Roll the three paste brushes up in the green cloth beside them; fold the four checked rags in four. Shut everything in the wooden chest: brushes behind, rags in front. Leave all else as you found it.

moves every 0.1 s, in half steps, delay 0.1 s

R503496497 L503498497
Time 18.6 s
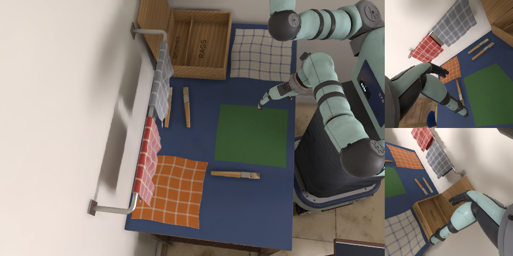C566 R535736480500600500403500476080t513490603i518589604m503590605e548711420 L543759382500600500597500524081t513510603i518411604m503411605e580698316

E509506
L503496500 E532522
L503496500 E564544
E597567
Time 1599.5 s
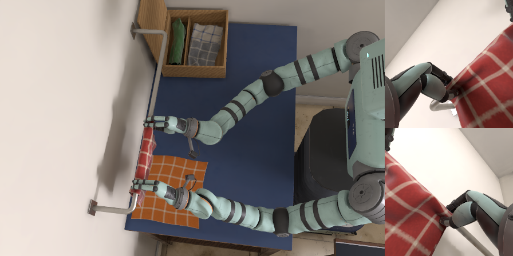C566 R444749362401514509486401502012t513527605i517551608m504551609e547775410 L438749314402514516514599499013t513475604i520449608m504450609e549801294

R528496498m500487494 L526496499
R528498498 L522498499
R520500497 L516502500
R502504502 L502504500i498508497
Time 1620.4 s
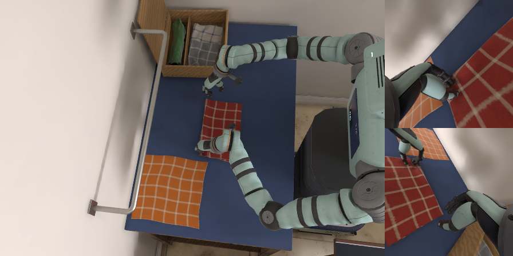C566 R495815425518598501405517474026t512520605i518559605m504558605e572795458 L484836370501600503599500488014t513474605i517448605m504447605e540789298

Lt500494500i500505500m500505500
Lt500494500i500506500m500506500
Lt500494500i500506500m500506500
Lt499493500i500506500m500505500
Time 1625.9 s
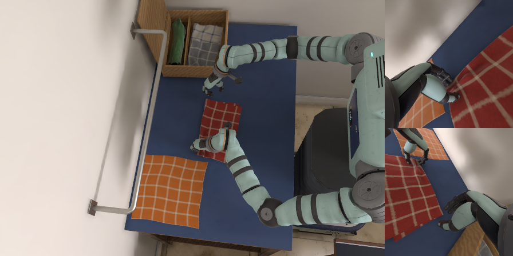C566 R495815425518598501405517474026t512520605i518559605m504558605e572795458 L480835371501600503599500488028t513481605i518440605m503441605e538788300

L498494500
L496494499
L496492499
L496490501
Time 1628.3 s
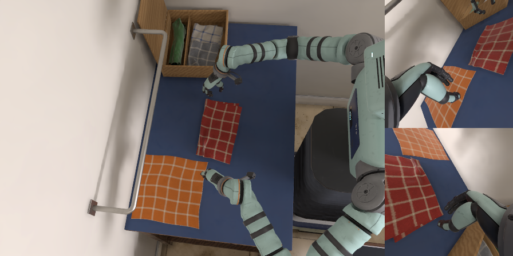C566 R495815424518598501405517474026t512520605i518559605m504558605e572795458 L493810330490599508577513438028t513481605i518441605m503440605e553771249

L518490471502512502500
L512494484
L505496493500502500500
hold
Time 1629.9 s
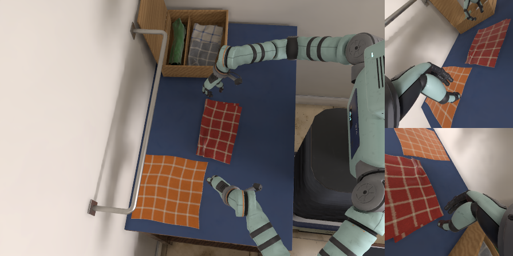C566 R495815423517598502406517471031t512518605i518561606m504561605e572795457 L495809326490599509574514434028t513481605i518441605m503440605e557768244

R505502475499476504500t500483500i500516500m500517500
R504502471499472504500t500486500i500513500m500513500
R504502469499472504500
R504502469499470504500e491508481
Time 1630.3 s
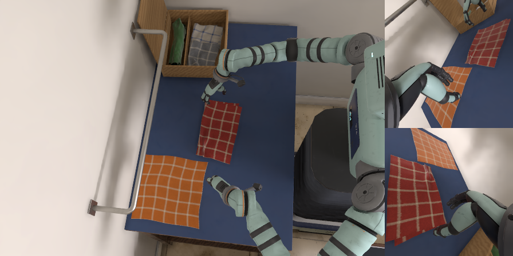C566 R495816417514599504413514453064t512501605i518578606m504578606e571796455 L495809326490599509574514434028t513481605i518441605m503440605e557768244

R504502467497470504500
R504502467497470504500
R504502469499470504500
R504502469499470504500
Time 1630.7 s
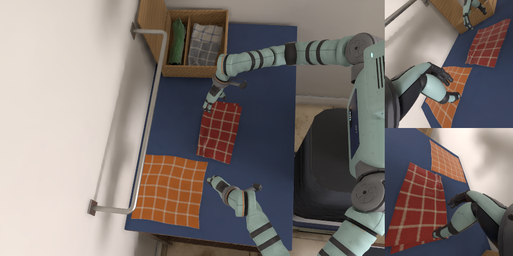C566 R495818410509599505426511433066t512500605i518579606m504578606e570797452 L495809326490599509574514434028t513481605i518441605m503440605e557768244

R504500469499470504500
R504502469499470504500
R504504471499470504500
R505508473497472504500
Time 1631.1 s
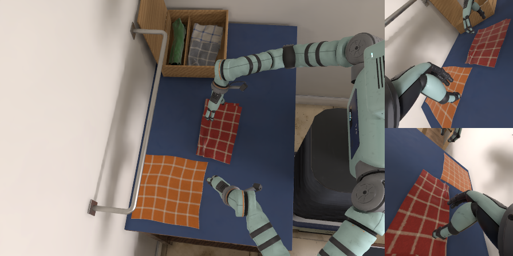C566 R496819403505600506444508418066t512500605i518579606m504578606e568797449 L495809326490599509574514434028t513481605i518441605m503440605e557768244

R503512475496476502500
R503516477496476502500
R501518480494476503500
R502518482494478503500
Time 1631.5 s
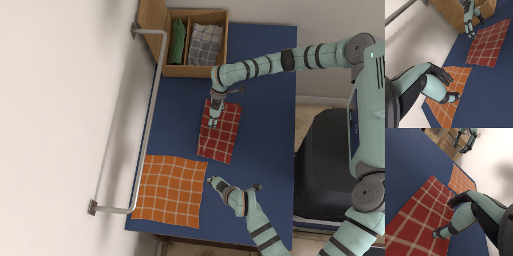C566 R496823398502600504460504408066t512500605i518579606m504578606e567798445 L495809326490599509574514434028t513481605i518441605m503440605e557768244

R504518481496478502500
R504518481496478501500
R502516484496480501500
R502512488496486502500
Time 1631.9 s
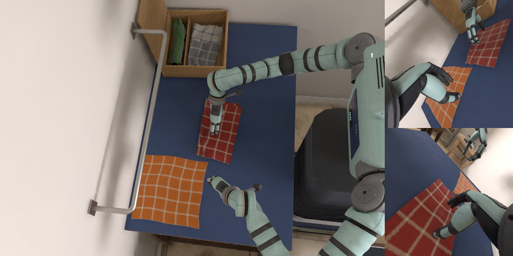C566 R496828393501600501476501403066t512500605i518579606m504578606e565798441 L495809326490599509574514434028t513481605i518441605m503440605e557768244

R503506494498492502500
R504500498500496500500 L502496502
hold
hold
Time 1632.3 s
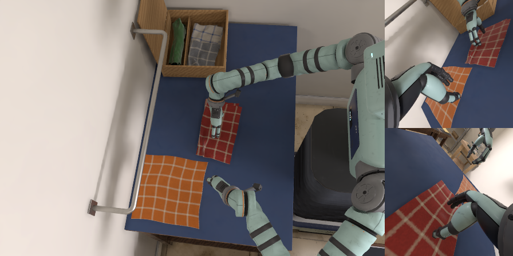C566 R496829392500600500480500402066t512500605i518579606m504578606e565798440 L495809326490599509574514434028t513481605i518441605m503440605e557768244

hold
hold
R502498504
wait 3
R502502502
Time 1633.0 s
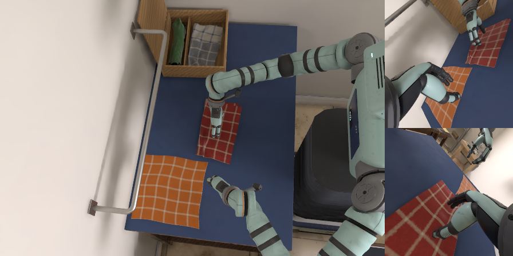C566 R496829393500600500480500402066t512500605i518579606m504578606e565798440 L495809326490599509574514434028t513481605i518441605m503440605e557768244

R502506502
R502512500
R502520500e504510485
R502520502
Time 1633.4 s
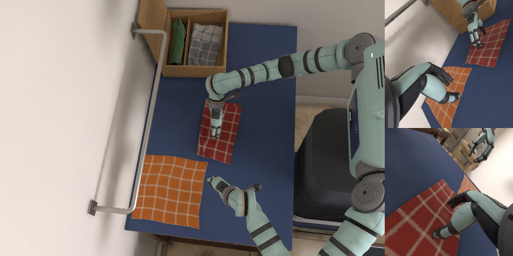C566 R496832393500600500480500402066t512500605i518579606m504578606e566800439 L495809326490599509574514434028t513481605i518441605m503440605e557768244

R502516502
R502510502
R502506500
R502504500
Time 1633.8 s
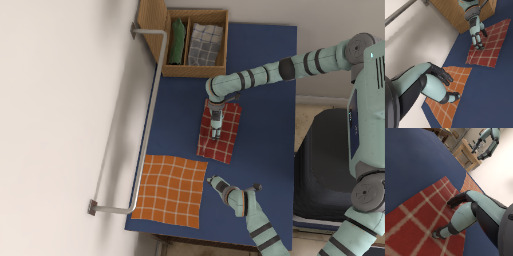C566 R496836393500600500480500402066t512500605i518579606m504578606e566801438 L495809326490599509574514434028t513481605i518441605m503440605e557768244

R502502502
Rt500505500i500497500m500499500
Rt501509501i500495501m500497500
Rt501509501i500494501m500496500
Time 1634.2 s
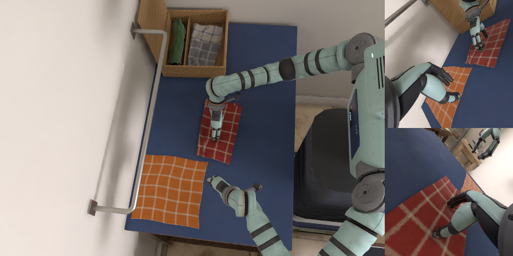C566 R496836393500600500480500402062t513503605i518576606m504578605e566801438 L495809326490599509574514434028t513481605i518441605m503440605e557768245

Rt500505500i500497500
Rt500502500m500498500
Rt500507500i500496500m500497500
Rt501513499i500491500m500494500
hold
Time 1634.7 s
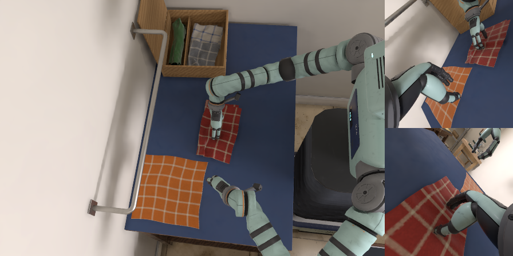C566 R496836393500600500480500402050t513509605i518572606m504573605e566801438 L495809326490599509574514434028t513481605i518441605m503440605e557768245

Rt501512498i500491499m500494499
Rt500512498i500489498m500491499
Rt500511498i500489498m500491499
Rt500509498i500490498m500492499
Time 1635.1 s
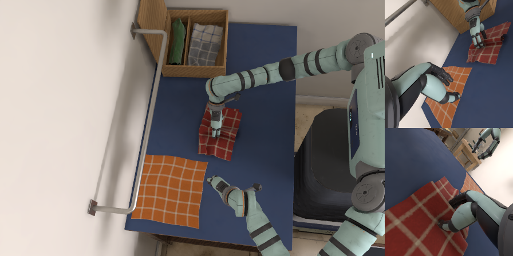C566 R496836393500600500480500402025t513524603i518561604m504563604e566801438 L495809326490599509574514434028t513481605i518441605m503440605e557768245

Rt500507498i500492499m500493499
Rt500506499i500493500m500494500
hold
Rt500505499i500495499m500496500
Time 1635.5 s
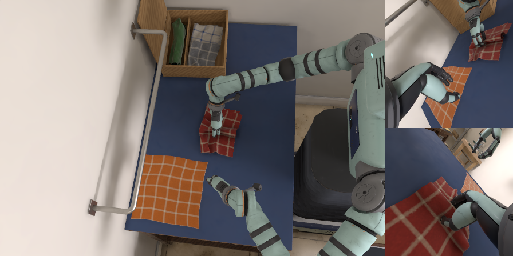C566 R496836393500600500480500402010t514531602i518553604m504556604e566801438 L495809326490599509574514434028t513481605i518441605m503440605e557768244

Rt500505499i500495499m500495500
Rt500505499i500495499
Rm500496500
Rt500505499i499496499m500497500
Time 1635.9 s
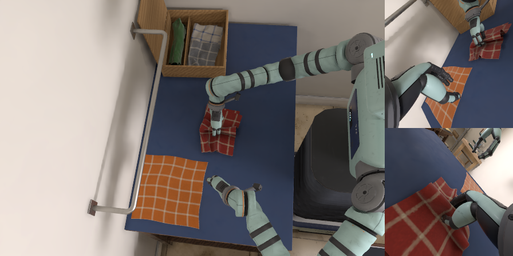C566 R496836393500600500480500402004t513533602i517549604m504551604e566801438 L495809326490599509574514434028t513481605i518441605m503440605e557768244

Rt500506499i499495499m500496500
Rt501506498m500497499
Rt501507498i500494499m500496499
Ri500494498
Rt501508498m500496499
Rt501508497i500494498m500496499
Ri500494498m500496499
Rt501509497i500493498
hold
Rm500496498
hold
Rm500495498
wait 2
R502498502
R502494502
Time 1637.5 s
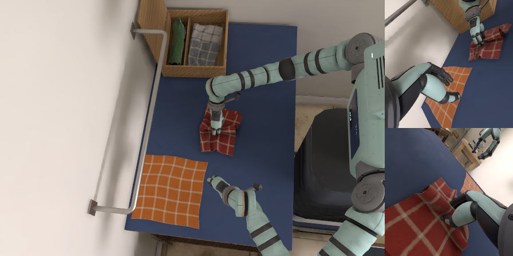C566 R496836393500600500480500402002t513533603i518548604m503548604e566801438 L495809326490599509574514434028t513481605i518441605m503440605e557768245

R502488502
R502484500t501510497i499493498
R502480500
R502476502i499493497
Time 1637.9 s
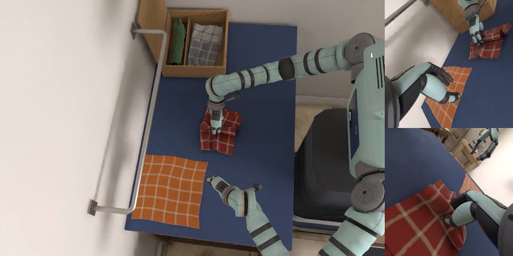C566 R496833392500600500480500402001t514534603i517548605m503547604e566800439 L495809326490599509574514434028t513481605i518441605m503440605e557768244

R502476502t501510496i500492497m501496499
R502476502
R502474502
R504470499
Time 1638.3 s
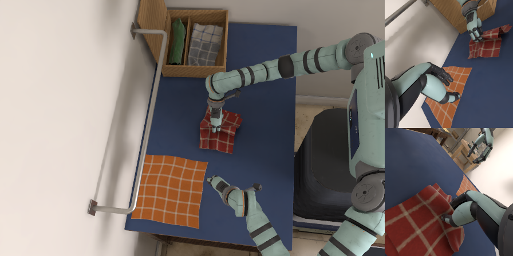C566 R496828393500600500480500402001t514534603i518547605m504547605e565798440 L495809326490599509574514434028t513481605i518441605m503440605e557768244

R504466499t500511496i499492497m500496498
R502464502
R504464501
R504464501
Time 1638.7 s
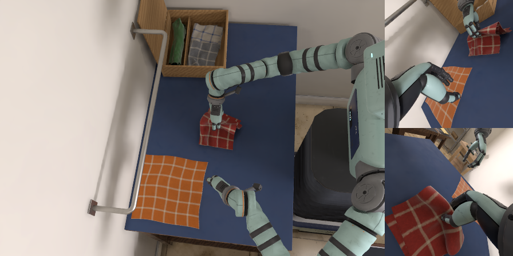C566 R496821393500600500480500402001t514534603i518547605m504547605e563796442 L495809326490599509574514434028t513481605i518441605m503440605e557768244

R504464501
R504464501
R504464499
R504464499
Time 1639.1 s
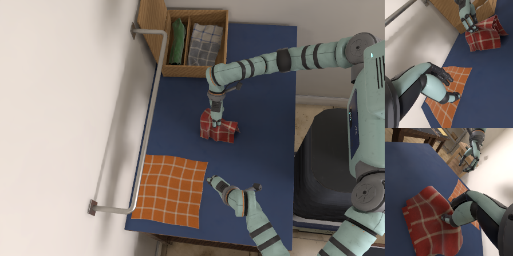C566 R496814392500600500480500402001t514534603i518547605m504547605e561793444 L495809326490599509574514434028t513481605i518441605m503440605e557768244

R504462501e490486499
R504464501
R504466499
R502468500
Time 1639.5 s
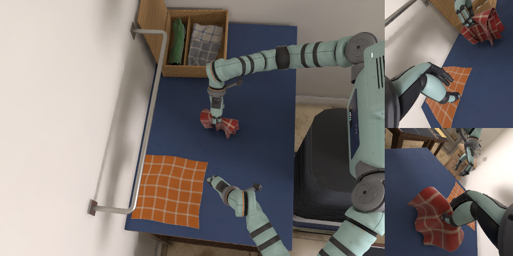C566 R497806392500600500480500402001t514534603i518547605m504547605e560790445 L495809326490599509574514434028t513481605i518441605m503440605e557768244

R502474502
R502484502
R502490502
hold
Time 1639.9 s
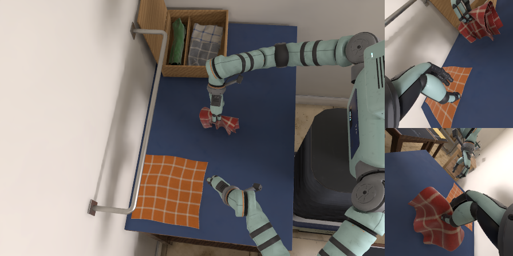C566 R497803392500600500480500402001t514534603i518547605m504547605e558788446 L495809326490599509574514434028t513481605i518441605m503440605e557768244

hold
hold
hold
hold
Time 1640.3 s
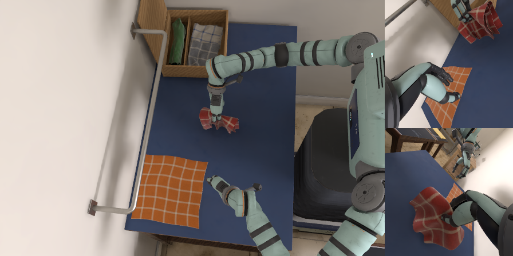C566 R497803393500600500480500402001t514534603i518547605m504547605e558788446 L495809326490599509574514434028t513481605i518441605m503440605e557768244

hold
hold
R507496507500504500500
R510494515502508500500
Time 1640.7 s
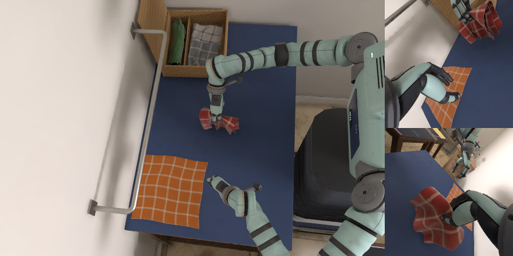C566 R497803393500600500479500402001t514534603i518547605m504547605e559788446 L495809326490599509574514434028t513481605i518441605m503440605e557768244

R515494524502512500500
R520492532502518500500
R523490539504522501500
R524490543504522501500
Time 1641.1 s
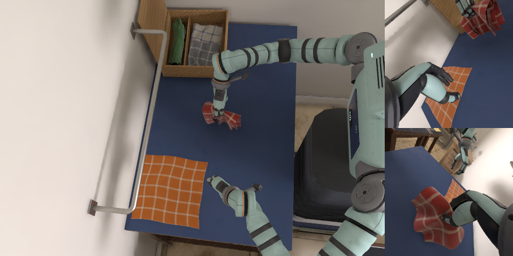C566 R501801400500600503466502406001t513534603i518547605m504547605e563789453 L495809326490599509574514434028t513481605i518441605m503440605e557768244

R524490543504522499500e524504531
R522490542504524498500
R522492542504524499500
R523490541504524499500
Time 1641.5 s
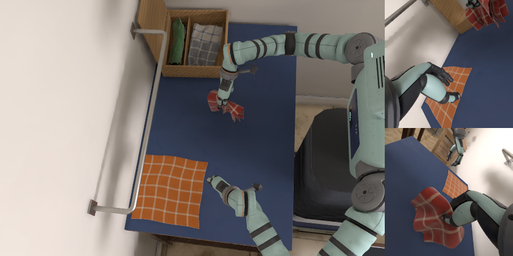C566 R505800409500600505450505414001t513534603i518547605m504547605e570789461 L495809326490599509574514434028t513481605i518441605m503440605e557768244

R523492541504524499500
R522492542506522499500
R522494542506522497500e523494525
R519494540504524498500e523496523
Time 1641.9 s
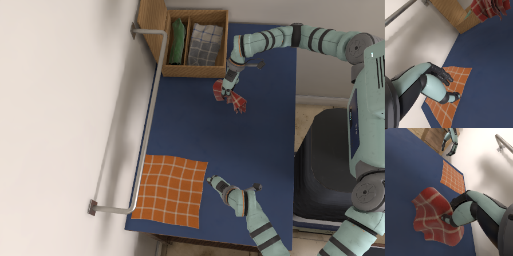C566 R510799419502600509435508424001t513534603i518547605m504547605e576788469 L495809326490599509574514434028t513481605i518441605m503440605e557768244

R519496540504526498500e523492525
R519496540504524498500e523490525
R519494540506524497500e523488523
R519496540505524495500
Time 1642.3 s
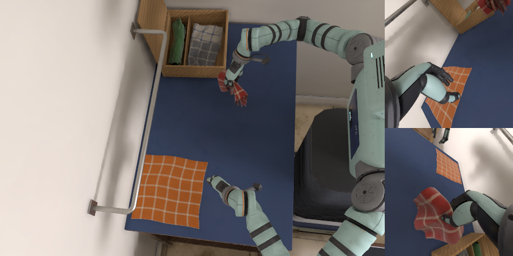C566 R514798428506599511422511439001t513534603i518547605m504547605e582786475 L495809326490599509574514434028t513481605i518441605m503440605e557768244

R519496540504524498500
R519496540504524498500
R519496540506524497500
R517494540506524497500
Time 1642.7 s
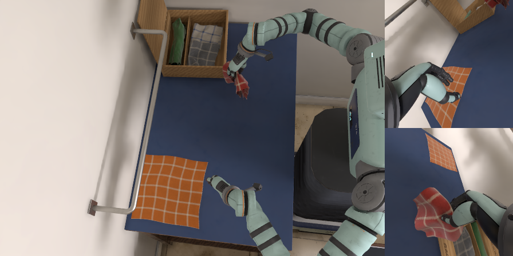C566 R518798437510599513412515455001t513534603i518547605m504547605e588782480 L495809326490599509574514434028t513481605i518441605m503440605e557768245

R517496540504526498500e520488516
R517496540503526496500e520490514
R516498544505524495500m500495498
R512498545505524495500
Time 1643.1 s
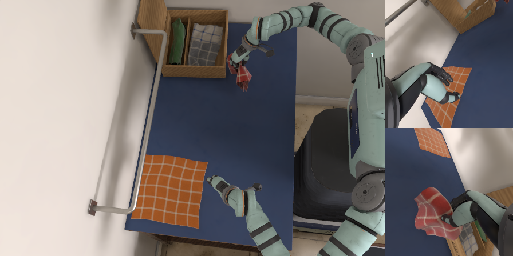C566 R521798446515598513406518473001t513534603i518547605m504547605e593779484 L495809326490599509574514434028t513481605i518441605m503440605e557768245

R510498545503524496500
R508498545503524494500i499492497
R508500547505524493500
R510500547505524495500e511488509
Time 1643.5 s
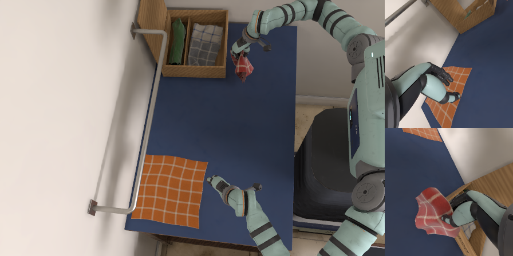C566 R523798457522597512403523492000t512534603i517547605m504547605e597774487 L495809326490599509574514434028t513481605i518441605m503440605e557768245

R510500545505524495500e511492507
R508500543503522494500i500492497
R499502538503518494500
R492508531503512496500
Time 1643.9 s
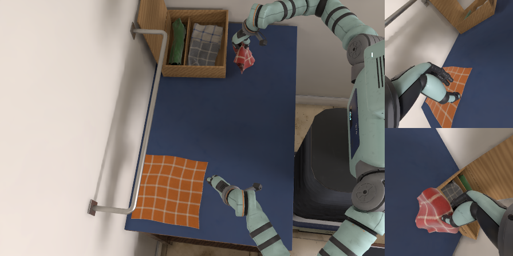C566 R524799466528595511404528508000t512534603i517547605m504547605e599772489 L495809326490599509574514434028t513481605i518441605m503440605e557768245

R483510526501506496500
R474512519499504496500
R470512516499502496500
R468510514499500496500
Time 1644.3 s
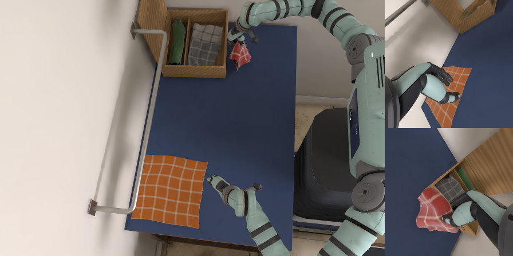C566 R518802472532594509406531512000t512534603i517547605m504547605e594773487 L495809326490599509574514434028t513481605i518441605m503440605e557768245

R467508510498500496500
R467506508496502499500
R465508509496502499500e463514477
R465508509496502497500e460512475
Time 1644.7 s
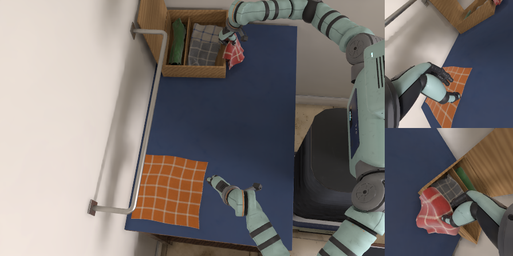C566 R510805474535593506407535512000t512534603i517547605m504547605e587775483 L495809326490599509574514434028t513481605i518441605m503440605e557768245

R467506508496502497500e461506477
R467506508496500499500
R467506508498500500500
R467504506498502500500
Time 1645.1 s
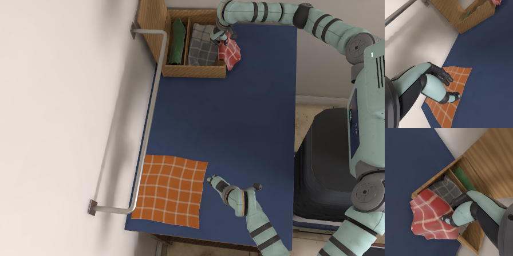C566 R501807476538592502408538511000t512533604i517546605m504547605e579775478 L495809326490599509574514434028t513481605i518441605m503440605e557768245

R468504504
R468504502
R468504502498500502500
R470504504
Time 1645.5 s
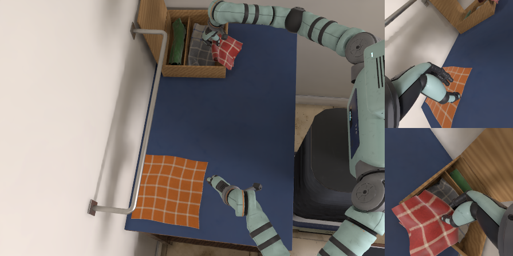C566 R494809477538592500408538511000t512533604i517547605m504547605e571774473 L495809326490599509574514434028t513481605i518441605m503440605e557768245

R470504504
R470504504500502502500
R474506503499502504500
R478510503501500506500
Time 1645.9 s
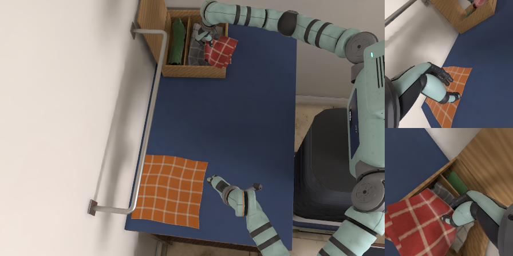C566 R488811478537593498408537511000t512533604i517547605m504547605e565772468 L495809326490599509574514434028t513481605i518441605m503440605e557768244

R478510503503500506500
R480512501501500506500
R480512501501500508500
R480512503501500508500
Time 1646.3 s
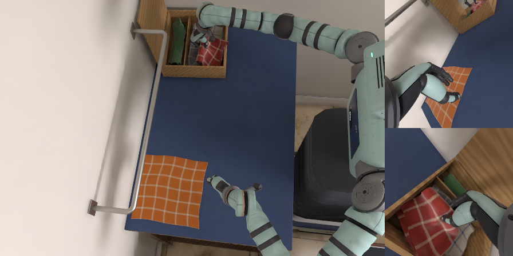C566 R482814478534594499406533512000t512533604i517546605m504547605e562772465 L495809326490599509574514434028t513481605i518441605m503440605e557768244

R482510502501500506500
R486508502503500506500
R494504501
hold
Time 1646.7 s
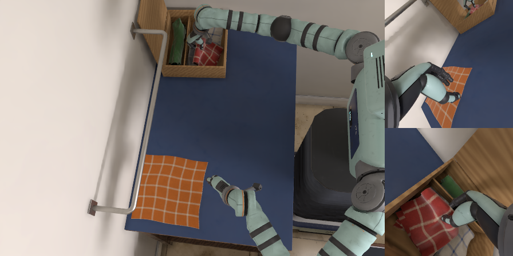C566 R479817479530595500405530512000t512534604i517547605m504547605e559771462 L495809326490599509574514434028t513481605i518441605m503440605e557768244

hold
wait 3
R501496496
hold
R504496498
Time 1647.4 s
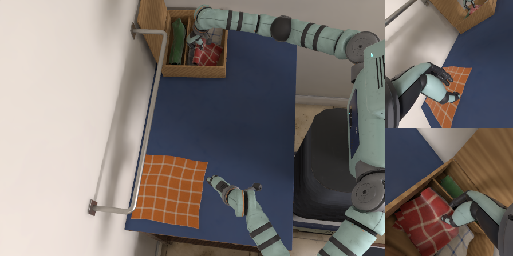C566 R478817479530595500405530512000t512534604i517547605m504547605e559771462 L495809326490599509574514434028t513481605i518441605m503440605e557768244

hold
hold
R500500500
R498502500498500502500
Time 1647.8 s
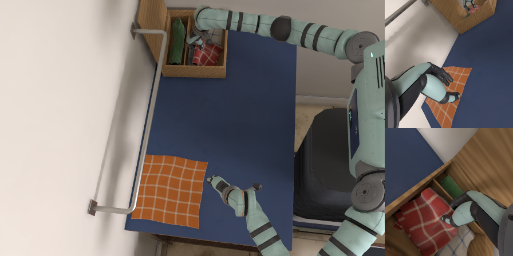C566 R478817479530595500405530512000t512534604i517547605m504547605e559771462 L495809326490599509574514434028t513481605i518441605m503440605e557768244

hold
hold
hold
R502498500
R500500500501500504500
